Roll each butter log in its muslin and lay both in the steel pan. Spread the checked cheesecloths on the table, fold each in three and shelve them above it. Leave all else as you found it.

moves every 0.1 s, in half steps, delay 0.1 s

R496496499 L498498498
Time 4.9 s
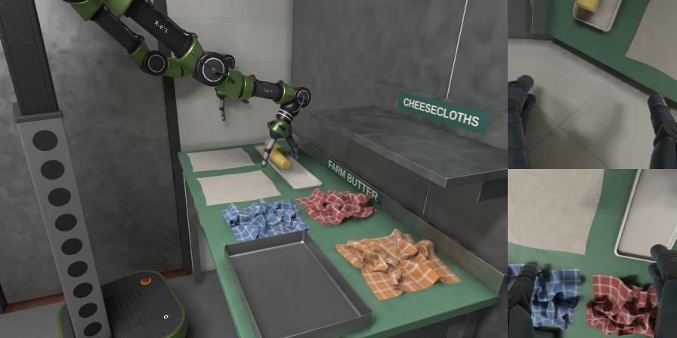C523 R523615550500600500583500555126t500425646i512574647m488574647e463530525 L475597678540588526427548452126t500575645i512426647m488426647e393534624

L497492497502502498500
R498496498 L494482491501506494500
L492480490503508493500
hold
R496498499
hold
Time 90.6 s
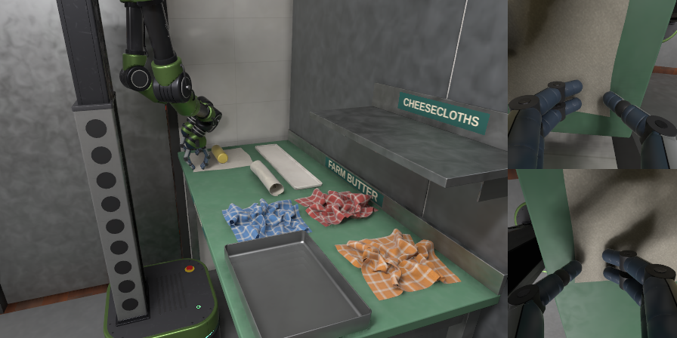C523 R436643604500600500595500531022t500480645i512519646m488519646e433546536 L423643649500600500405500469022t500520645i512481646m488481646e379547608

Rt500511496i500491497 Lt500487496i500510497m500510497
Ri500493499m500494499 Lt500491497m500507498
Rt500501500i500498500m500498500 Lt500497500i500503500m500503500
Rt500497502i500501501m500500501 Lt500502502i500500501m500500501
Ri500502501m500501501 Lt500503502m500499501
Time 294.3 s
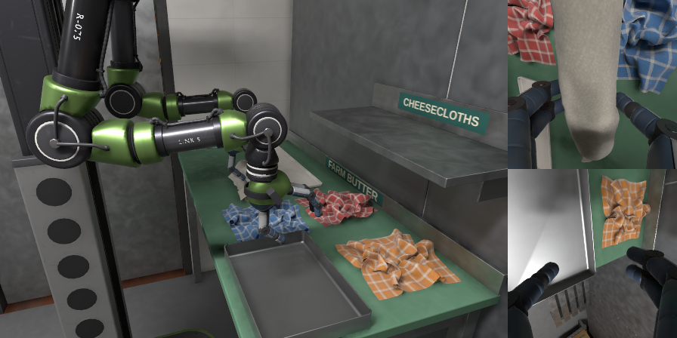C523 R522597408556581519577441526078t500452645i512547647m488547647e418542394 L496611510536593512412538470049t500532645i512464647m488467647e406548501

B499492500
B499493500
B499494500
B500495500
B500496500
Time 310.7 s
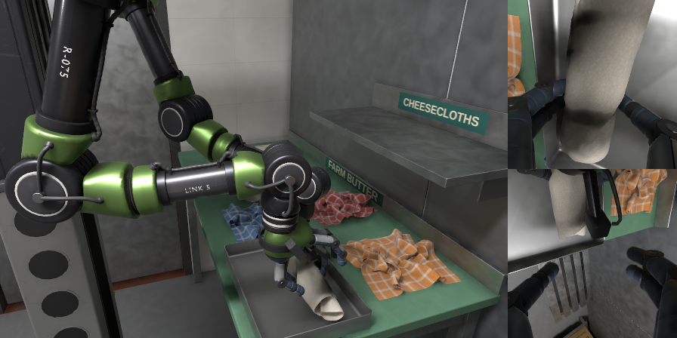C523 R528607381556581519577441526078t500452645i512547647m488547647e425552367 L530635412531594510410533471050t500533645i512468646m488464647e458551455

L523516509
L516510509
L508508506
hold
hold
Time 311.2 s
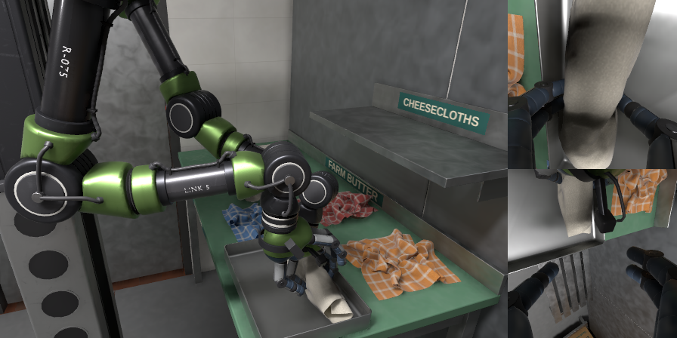C523 R528607381556581519577441526078t500452645i512547647m488547647e424552367 L534638413531594510410533470050t500532645i512467646m488464647e463548453

hold
hold
hold
hold
hold
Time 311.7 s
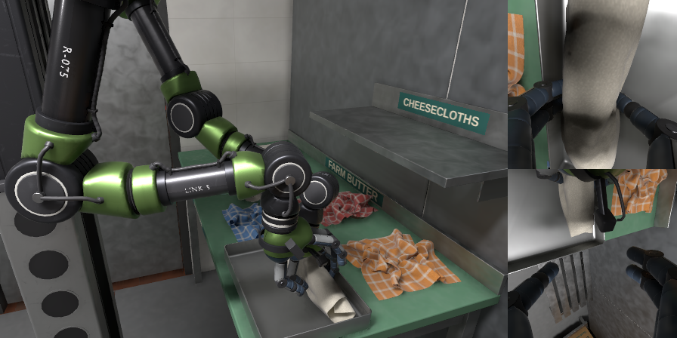C523 R528607381556581519577441526078t500452645i512547647m488547647e425552367 L535639414531594510410533470049t500532645i512467646m488465647e463548453

L496502501
hold
hold
hold
hold
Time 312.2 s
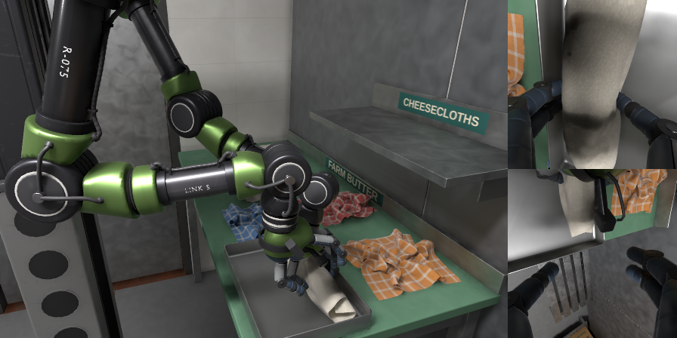C523 R528607381556581519577441526078t500452645i512547647m488547647e425552367 L535639414531594510410533470049t500532645i512466646m488466647e463548453

hold
hold
hold
hold
hold
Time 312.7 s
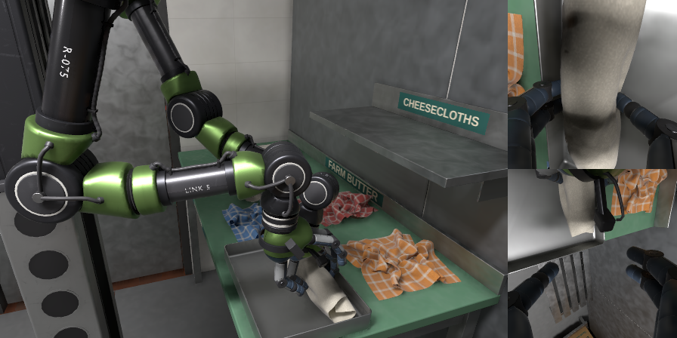C523 R528607381556581519577441526078t500452645i512547647m488547647e425552367 L535639414531594510410533470048t500532645i512466646m488466647e463548453

hold
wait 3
Lt500477493i500520496
Lt500482495i500516497m500516496
L498498500t500494499i500507499m500507499
Lt500503501i500500501m500500499
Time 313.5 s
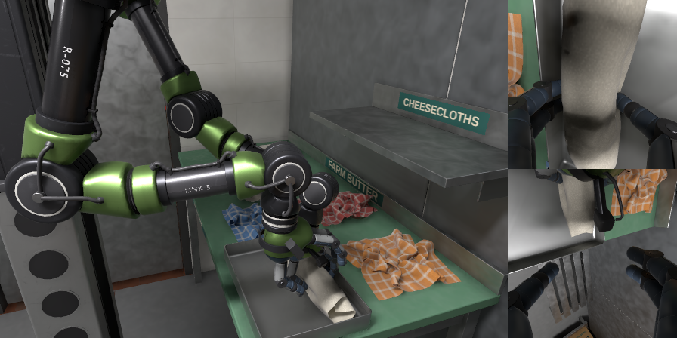C523 R528607381556581519577441526078t500452645i512547647m488547647e424552367 L535639414531594510410533470048t500532645i512466646m488466647e463548453

L498496500t500504501i500499500m500499500
Lt500504501
Lt500504500i500499500m500499500
hold
Lt500503500
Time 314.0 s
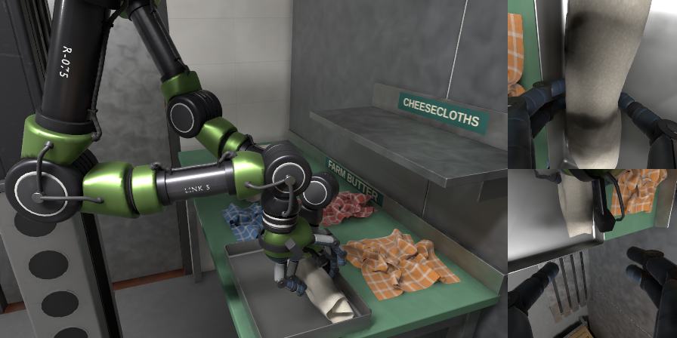C523 R528607381556581519577441526078t500452645i512547647m488547647e424552367 L535639414531594510410533471053t500536646i512465647m488465647e463548453

hold
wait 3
Lt500506500i500496500m500496500
Lt500507500
Lt500507500
Lt500506500
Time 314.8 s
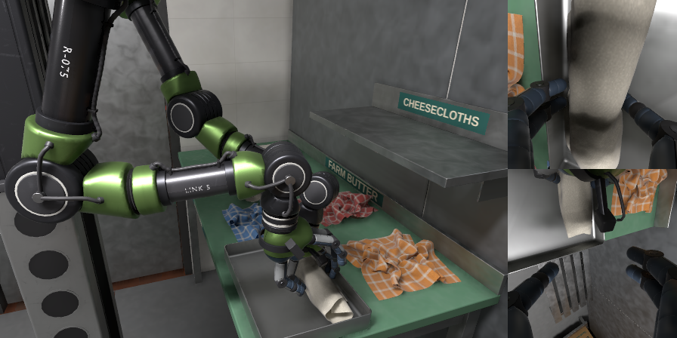C523 R528607381556581519577441526078t500452645i512547647m488547647e425552367 L535639414531595510410533471060t500539645i512462647m488462647e463548453

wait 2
L496492501
L494482501t500505501i500499500m500499500
L492468500
L489458498t500499500m500498500
L487452497t500497500i500499500m500499500
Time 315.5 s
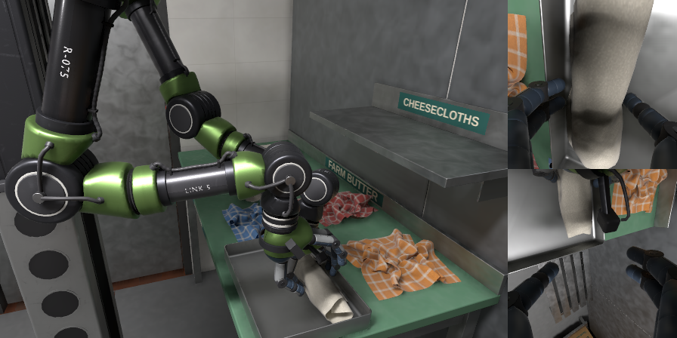C523 R528607381556581519577441526078t500452645i512547647m488547647e424552367 L534636414531595510410533471067t500545646i512461647m488461646e462549454

L487450497t500499500i500497500m500497500
L483452498501500496500
L483454496503500493500t500503500i500495500m500496500
L477456497503500493500
L474456495503500493500t500504500i500496500m500496500
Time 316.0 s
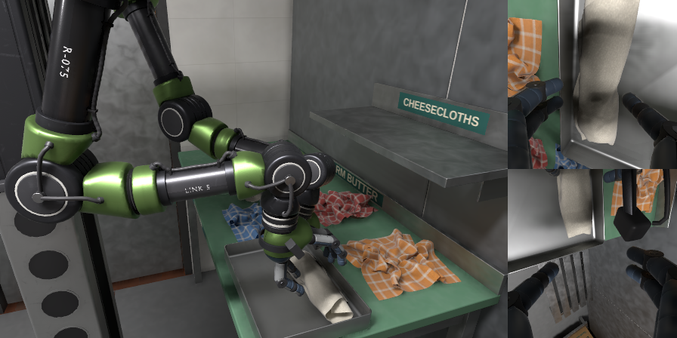C523 R528607381556581519577441526078t500452645i512547647m488547647e425552367 L531626413533594510411534471069t500544646i512458647m488458646e456552456

L468456495503500493500i500497500m500496500
L468458493502500491500t500503500i500497500m500496500
L470466494503500493500
L476474495i500498500
L484484500502500498500
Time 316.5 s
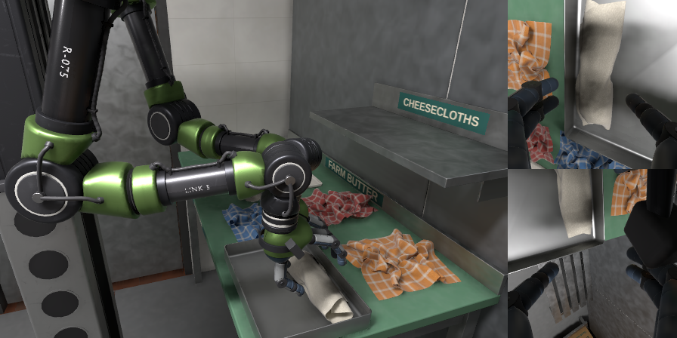C523 R528607381556581519577441526078t500452645i512547647m488547647e425552367 L526617411538592512413540472078t500548646i512453647m488453647e449554459

hold
hold
hold
R498498502 L498498500
R498488502e500490500 L498488500e500490500
R498472500e500474500 L498474500e500474500
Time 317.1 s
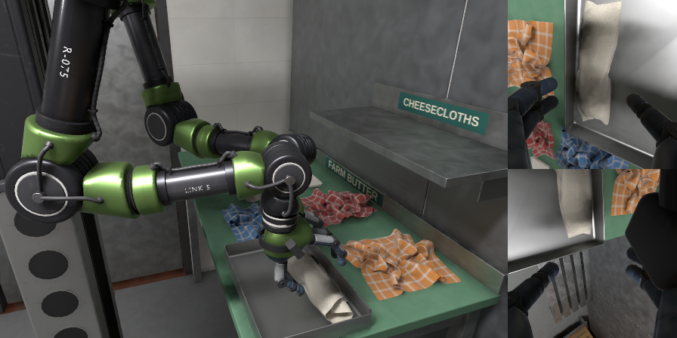C523 R528607381556581519577441526078t500452645i512547647m488547647e425552367 L524615411539591512413541472079t500549646i512452647m488452647e447555459

R498458500e500458500 L498460500e500458500
R498458500e500456500 L498458500e500456500
R496468501e500466500 L498468500e500466500
hold
hold
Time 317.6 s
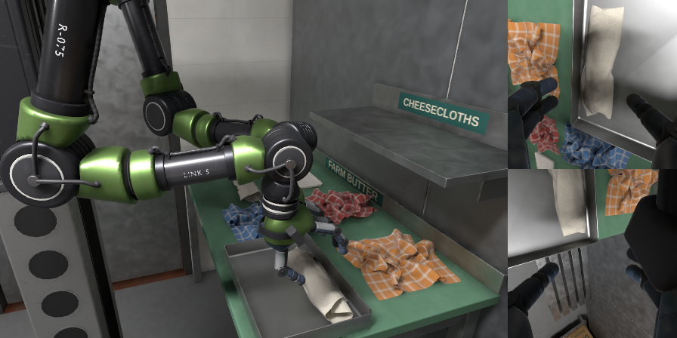C523 R528600381556581519577441526078t500452645i512547647m488547647e425545367 L524609411539591512413541472079t500549646i512452647m488452647e447548459

hold
hold
B500502500
B500511500
R498498502 B500523500
B500536499
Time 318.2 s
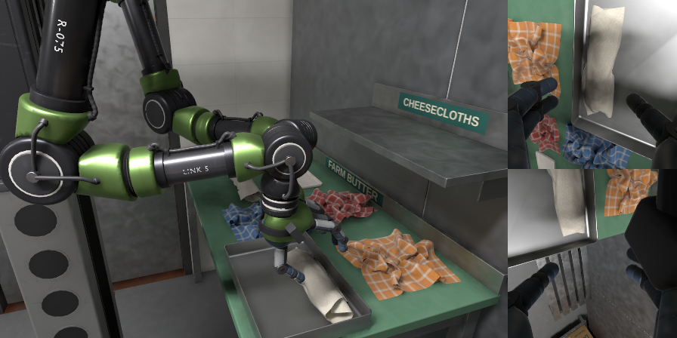C523 R528600381555581520577441526078t500452645i512547647m488547647e424544369 L524608412539591513413541472079t500549646i512452647m488452647e447547461

B500547499
B500556500
B500562500
L498498500 B500565499
B501567499
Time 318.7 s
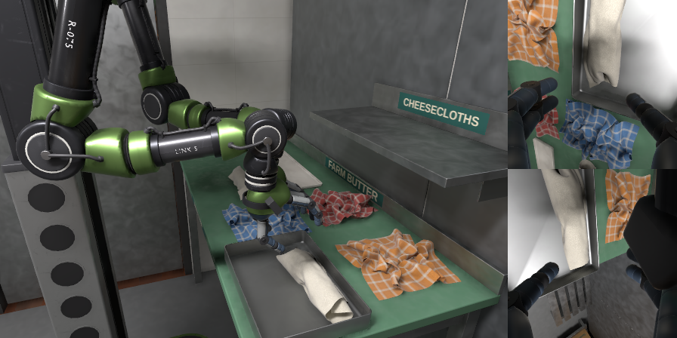C523 R519599406556581519577441526078t500452645i512547647m488547647e416544392 L516608437539591512413541472079t500549646i512452647m488452647e438547485

B501566500
B500563500
B500557499
B500549499
B500539500
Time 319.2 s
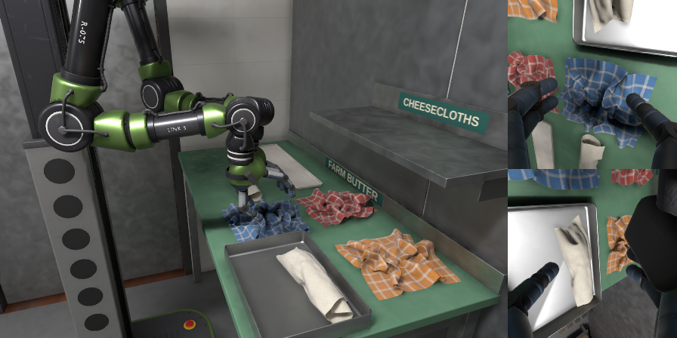C523 R509599438556581519577441526078t500452645i512547647m488547647e406544424 L505608468539591512413541472079t500549646i512452647m488452647e429547516

B500527500
B500515500
hold
hold
hold
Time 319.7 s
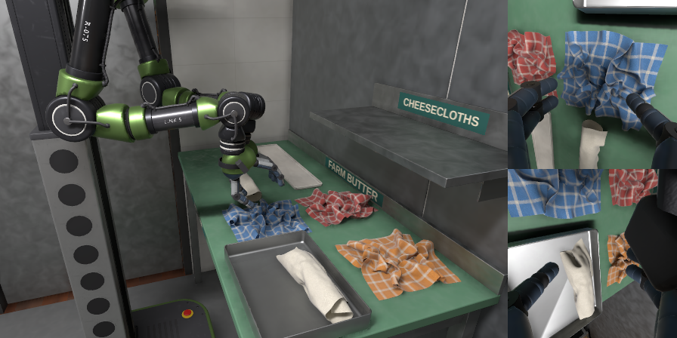C523 R505599450556581519577441526078t500452645i512547647m488547647e402544437 L501608481539591512413541472079t500549646i512452647m488452647e425547528

hold
hold
hold
R497498505502500502500 L491498523496500499500
R499500504505500503500 L486498540493500497500
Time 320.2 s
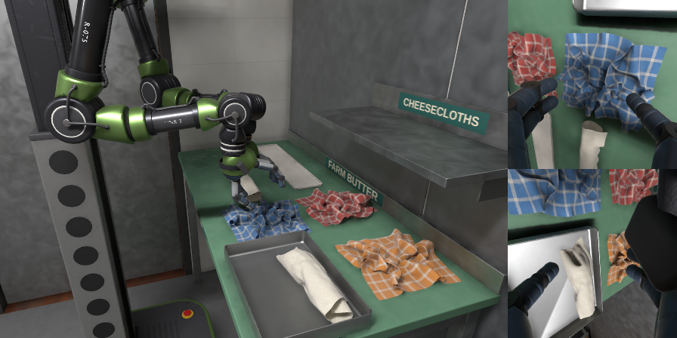C523 R505599449556581519577441526078t500452645i512547647m488547647e402544436 L501608480539591512413541472079t500549646i512452647m488452647e425547528

R498502511509502504500 L479500570488500494500
R496504519512502506500t500499500i500501500m500501500 L475498592486498491500
R494506528512502508500 L472500603481498490500
R494508538512500510500 L469500601481498490500t500501500i500499500m500499500
R493510551515500511500t500499500i500501500m500501500 L472500596484498491500
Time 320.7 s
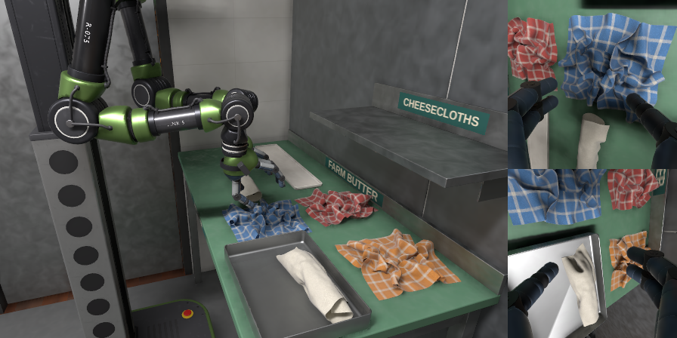C523 R505600452553581524579442521079t500451645i512548647m488548647e403545437 L498608494542590504415541468079t500549646i512452647m488452647e413551538

R494514565515498513500t500499500m500502500 L475502590484500491500
R492518582515498513500i500501500 L478502583486500493500t500501500i500499500m500499500
R489522597516496515500t500499500i500502500 L477506579486500493500t500501500
R488522609518498514500t500499500 L478506577486498491500i500499500m500499500
R485524618518496514500t500498500m500501500 L478508577486498491500t500502500i500498500m500498500
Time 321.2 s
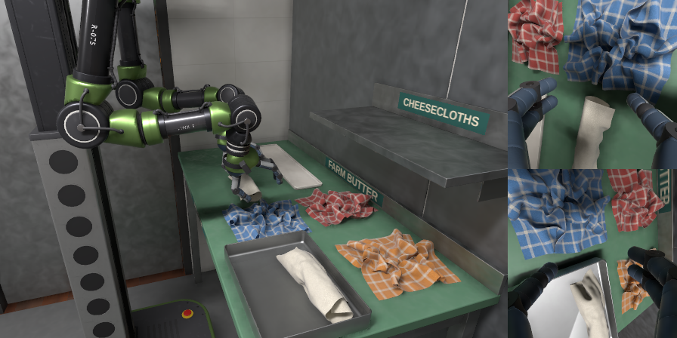C523 R504604467545583532584448516081t500450645i512549647m488549647e409547433 L493608513547588493417542463081t500550646i512451647m488451647e398551545

R482526623518498514500t500499500 L480508576486498491500
R481526623516496515500t500499500i500501500 L480510576486498493500
R482526619516496515500 L480510576487500495500
R481524615514496515500 L481510578487500497500
R478522612513496513500 L480512582487502499500
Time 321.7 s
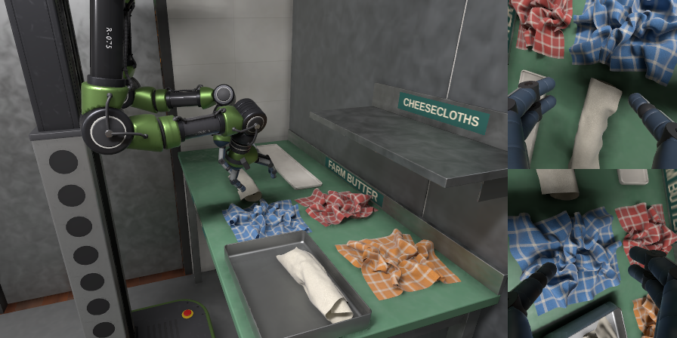C523 R500609493536583542589455513084t500449645i512550647m488550647e420549430 L489610529552584484420542457084t500551646i512450647m488450647e388550544

R476520612511496512500 L478514587488502501500
R474518612508496510500 L479516589488502503500
R472518613508496510500 L479518591489502505500
R472520611508496510500 L481522588489504507500
R475522608508496510500t500499500i500501500m500501500 L482526584491504506500m500499500
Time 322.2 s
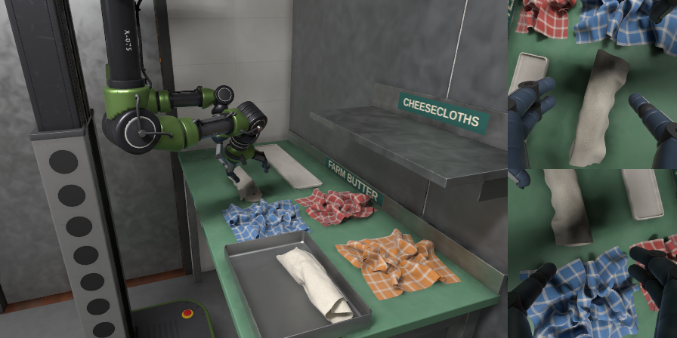C523 R495614517527583549592463512084t500449645i512550647m488550647e432551435 L485613547552582474419537455084t500552646i512450647m488450647e390550539

R480526601508496510500 L486530577491504504500
R484530592509494512500 L491536568491504506500
R489544580505492515500 L498546556490506510500
R495556569500490518500 L504556544491510516500
R500560553498490519500 L509560531494510518500
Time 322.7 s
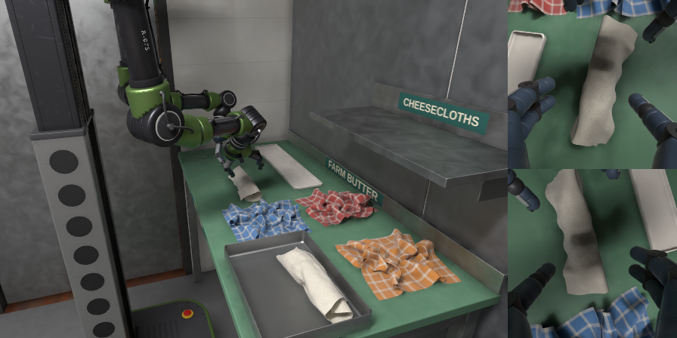C523 R491621538518582554594470514085t500448645i512551647m488550647e443551446 L482621563547581466416530455085t500552646i512450647m488449647e401551543

R502554536498490517500 L508556519495508515500
R502536518498494511500 L504536509498506511500
L500516502
R498502498
hold
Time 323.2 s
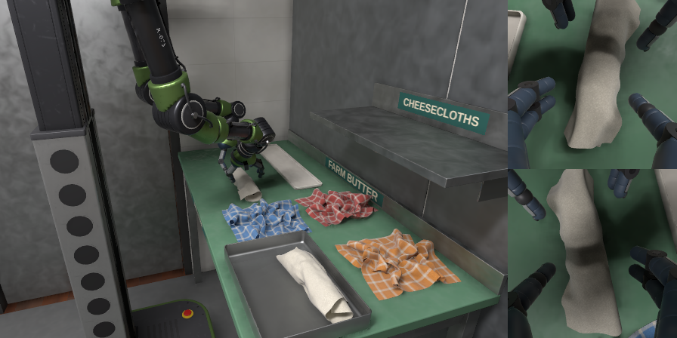C523 R491631547507584553596481519085t500448645i512551647m488550647e453548458 L484631568537584460411520459085t500552646i512450647m488449647e412551551

hold
hold
hold
hold
R502498498 L500500498
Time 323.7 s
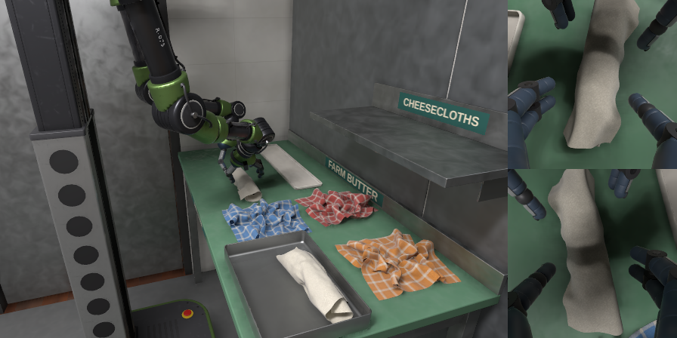C523 R491631546507584553596480519085t500448645i512551647m488550647e453548458 L484631568537584460411520459085t500552646i512450647m488449647e412551551

L500500498
hold
hold
R500504498t500501500 L500504498498500502500m500501500
R500512500498498502500 L500512500
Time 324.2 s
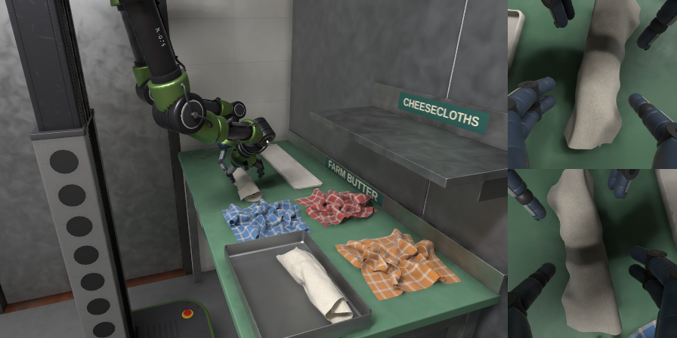C523 R491631546507584553596480519085t500448645i512551647m488550647e453548458 L484631568537584460411520459085t500552646i512450647m488449647e412551551

R500522500497496505500t500504500i500497500m500497500 L500522500499502504500t500497500i500503500m500503500
R500528502497496507500t500502500i500498500m500498500 L500528502497504507500t500498500i500502500m500502500
R500534502498496509500t500505500i500496500m500497500 L502532502497506507500t500495500i500504500m500504500
R500532502498496509500t500501500i500499500m500499500 L502532502498506509500t500499500i500501500m500501500
R500528500497496507500 L500528502t500497500i500502500m500503500
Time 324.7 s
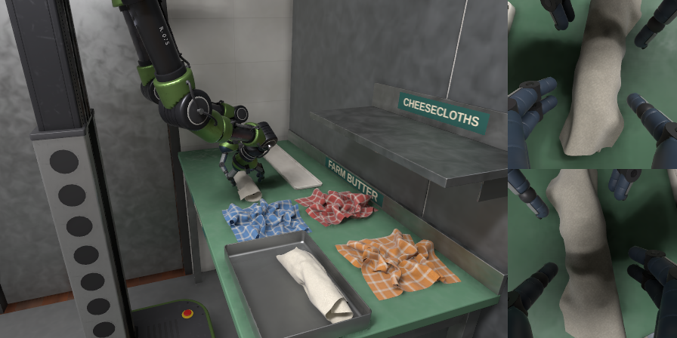C523 R491635547502585552596484522080t500451645i512549647m488549647e457546462 L484636568533585458409516461080t500549646i512452647m488452647e417550554

R500520500499496504500t500498500 L498520500499502506500t500501500i500499500m500499500
R500510498t500499500 L498512500
L498504498i500499500m500499500
hold
hold
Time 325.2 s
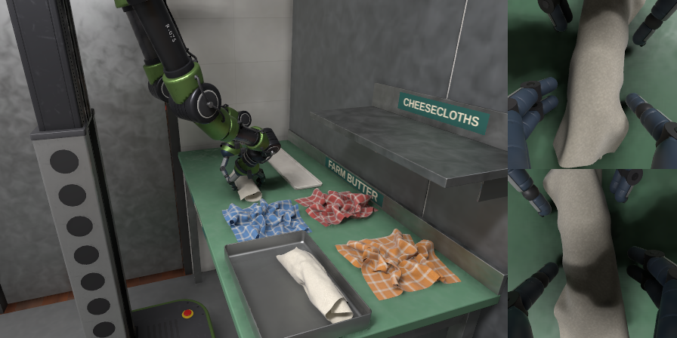C523 R492640547498586551596488524079t500451645i512548647m488548647e461544467 L484640569529586457408512462079t500549646i512452647m488452647e421548557

hold
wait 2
L497498497
hold
R498500498
hold
